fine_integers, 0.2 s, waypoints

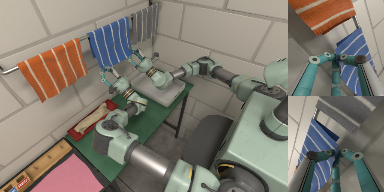R 704 -160 1189, 87 0 50, 50 1 -87, 0, tips 0 -10 144, 5 4 142, -5 3 142. L 698 35 1185, 86 1 50, -50 -1 86, 0, tips 0 10 142, 5 -3 142, -5 -3 141. Base. Camera 152 390 1625, 45 -53 -72, -78 -63 -3
70426,-16006,118900,-8132,8131,-14038,0,0,-1042,14389,509,424,14228,-474,266,14176,69769,3547,118473,8124,8147,14232,0,0,964,14247,539,-320,14163,-455,-335,14090,0,0,0

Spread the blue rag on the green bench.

68075,-15950,118601,-9102,9132,-13608,2779,0,1449,12687,-2286,-1267,11622,2223,-1325,11677,67732,3550,118303,9040,9090,13826,2417,0,-1208,12805,-2147,1248,11739,2046,1171,11839,5,2,1
